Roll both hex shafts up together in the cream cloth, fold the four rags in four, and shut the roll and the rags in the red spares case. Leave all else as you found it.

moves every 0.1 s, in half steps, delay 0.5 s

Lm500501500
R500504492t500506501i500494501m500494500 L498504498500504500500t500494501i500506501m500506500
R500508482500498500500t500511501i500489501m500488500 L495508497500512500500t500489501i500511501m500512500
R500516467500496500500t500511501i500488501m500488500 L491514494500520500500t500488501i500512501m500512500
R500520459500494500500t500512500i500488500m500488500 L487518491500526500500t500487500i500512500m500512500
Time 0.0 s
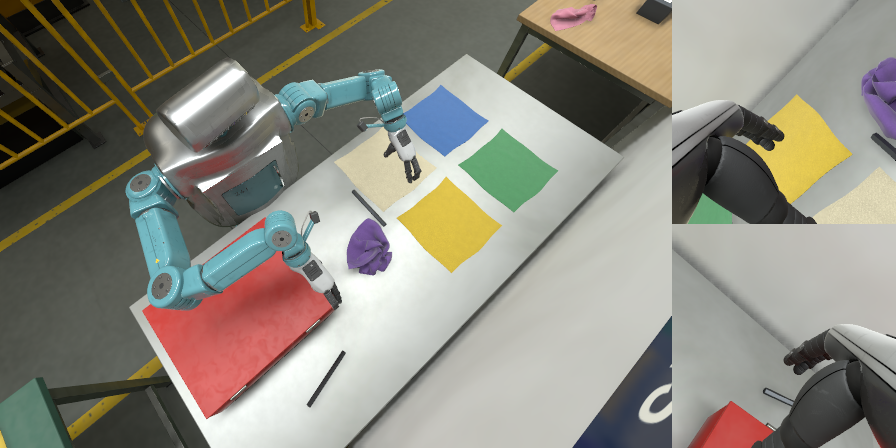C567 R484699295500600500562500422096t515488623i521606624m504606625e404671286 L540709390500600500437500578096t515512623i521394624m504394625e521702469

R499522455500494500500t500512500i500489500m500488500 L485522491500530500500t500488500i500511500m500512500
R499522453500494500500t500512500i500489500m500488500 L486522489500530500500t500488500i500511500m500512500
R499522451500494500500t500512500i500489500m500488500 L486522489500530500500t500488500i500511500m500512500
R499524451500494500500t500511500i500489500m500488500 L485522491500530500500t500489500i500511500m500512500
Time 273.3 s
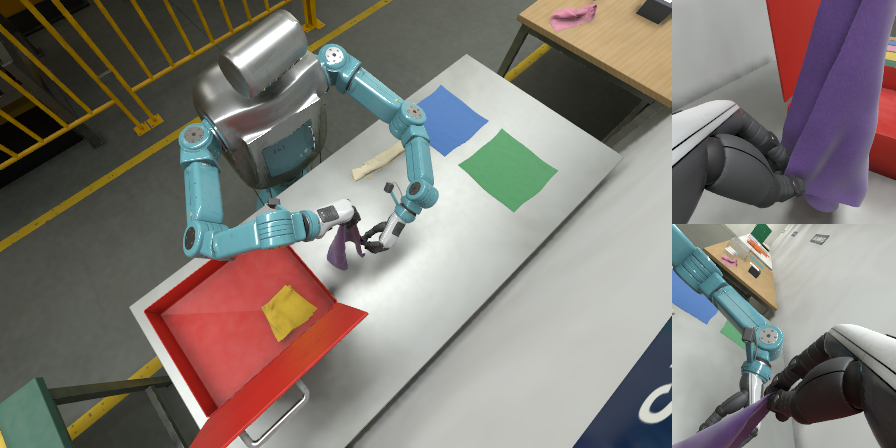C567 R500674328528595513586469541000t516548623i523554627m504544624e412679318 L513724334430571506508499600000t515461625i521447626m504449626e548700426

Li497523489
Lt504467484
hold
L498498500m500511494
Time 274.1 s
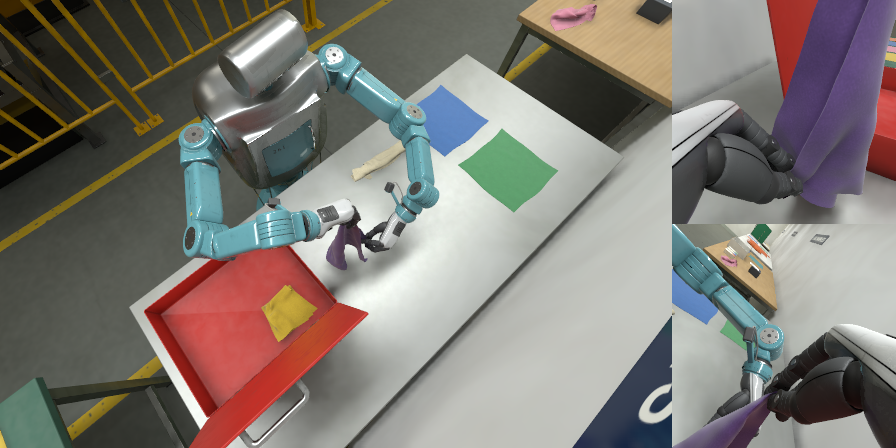C567 R500674328528595513586469541000t516548623i523554627m504544624e412679318 L513725334430571506508499600000t513458625i521450625m505452625e548700426

hold
hold
hold
hold
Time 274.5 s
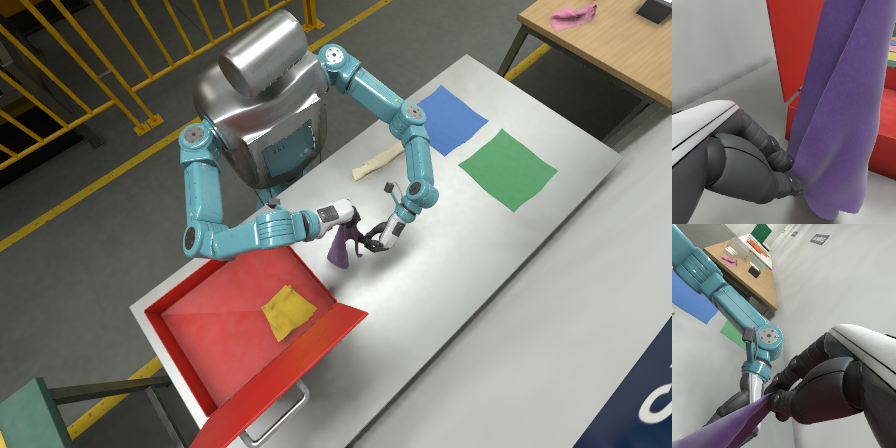C567 R500674328528595513586469541000t516548623i523554627m504544624e412679318 L513724334430571506508499600000t513459625i521451625m506452626e548700426

hold
hold
hold
hold
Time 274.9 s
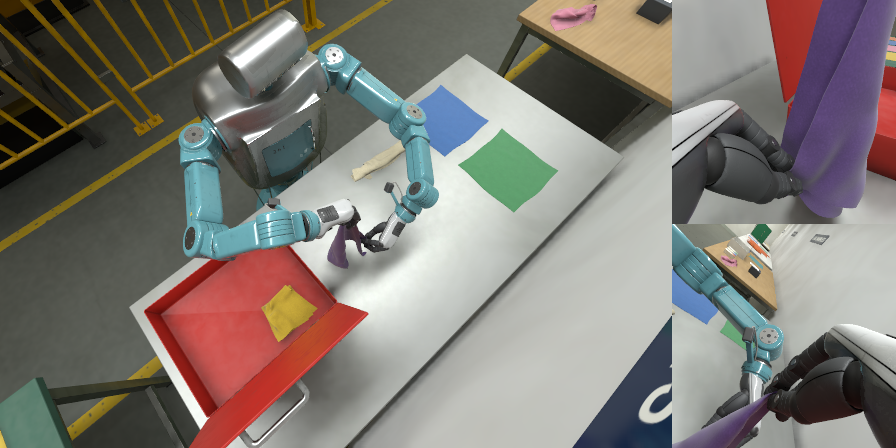C567 R500674328528595513586469541000t516548623i523554627m504544624e412679318 L513724334430571506508499600000t513459625i521451625m506452626e548700426

hold
hold
R503502496500506500500 L511492504499496496500
R505504493500514500500 L525484507498492491500
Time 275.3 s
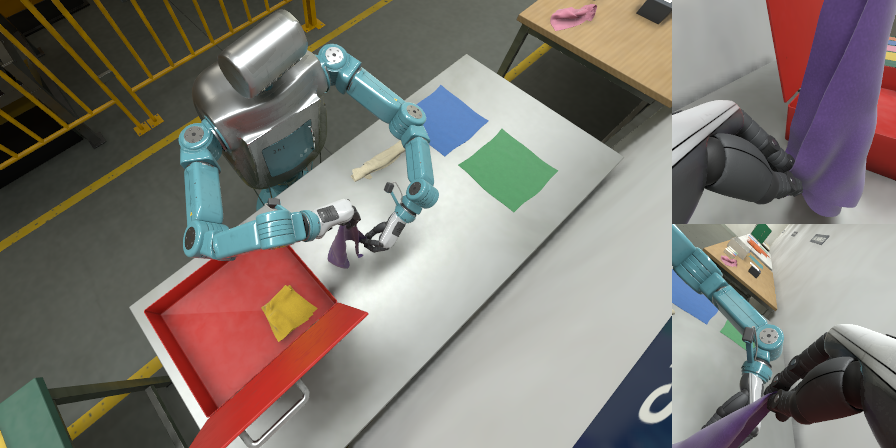C567 R500674328528595513586469541000t516548623i523554627m504544624e412679318 L513724334430571506508499600000t513459625i521451625m506452626e548700426

R508506489500520502500 L538476512496486487500
R511508488500524502500 L544472515497484485500
R511508486500528500500 L548470516495484483500
R511508486500528500500 L548472516495484483500
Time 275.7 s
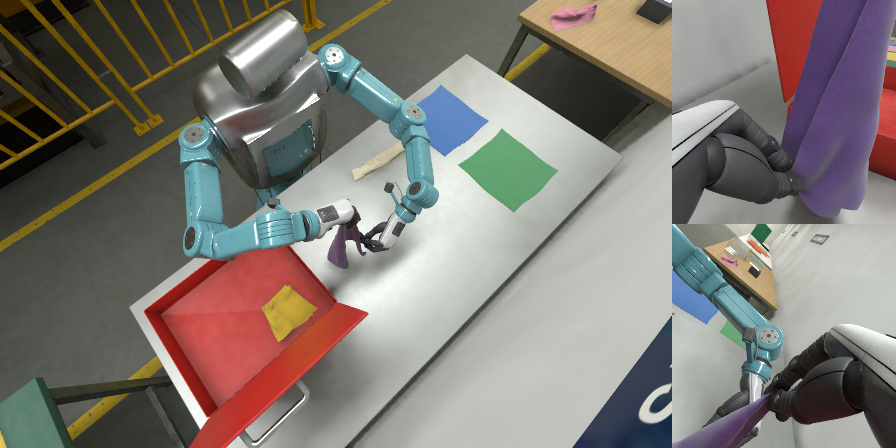C567 R500674328528595513586469541000t516548623i523554627m504544624e412679318 L513724334430571506508499600000t513459625i521451625m506452626e548700426

R511508484500528502500 L548470514497482483500
R511508486500528502500 L548468516497482483500
R511506486500528502500 L548470516497482483500
R511506486500528502500 L547470511495482483500e515468527
